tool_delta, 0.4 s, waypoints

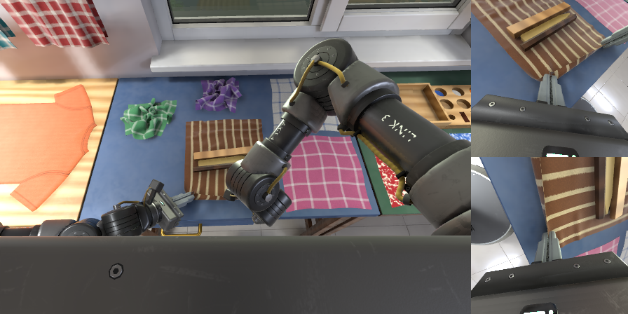R 65 675 216, -3 94 34, -4 -34 94, 2. L -141 673 221, 56 64 52, 68 0 -73, 2. Base. Head 0 62. Camera 1474, 0 88 47, 100 0 0

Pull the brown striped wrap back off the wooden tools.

R499500500501499500507 L498498502501498500506 B500500500 E499500
